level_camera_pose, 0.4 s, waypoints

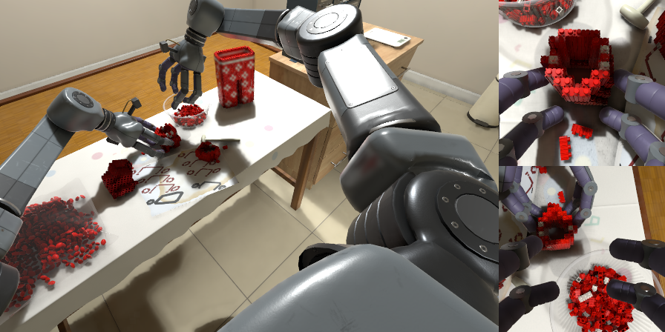R -245 449 702, -46 84 -28, -61 -7 79, 64, tips 22 -49 176, 22 35 161, -22 34 159, -22 -33 158. L -298 556 605, 44 79 43, 69 1 -72, 60, tips 22 39 176, 22 -40 176, -22 -29 175, -22 30 175. Camera 1307, 0 75 67, 100 0 0
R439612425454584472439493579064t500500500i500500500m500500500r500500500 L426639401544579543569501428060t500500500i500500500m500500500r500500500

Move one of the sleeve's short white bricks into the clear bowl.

R437612419455584469437494578031t500519480i500486496m500487497r500511498 L425639401544579543569500428045t500492499i501512498r500499500
